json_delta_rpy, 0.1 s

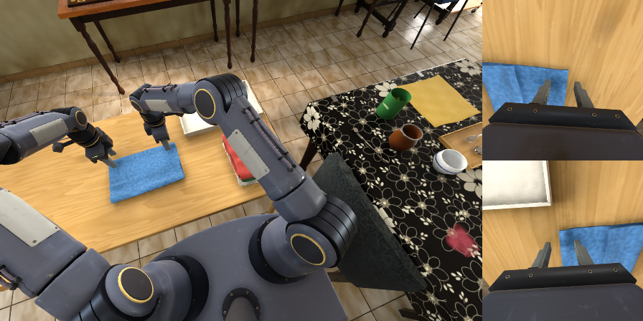R 570 102 26, -2 4 -100, -100 -4 2, 46. L 560 302 26, -2 -4 -100, 100 4 -2, 46. Base. Camera 36 -20 726, 45 -16 -88, -33 -94 0

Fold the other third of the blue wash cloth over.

{"right": {"position": {"x": 0.1, "y": 0.2, "z": -3.1}}, "left": {"position": {"x": -0.2, "y": 0.1, "z": -3.4}}}
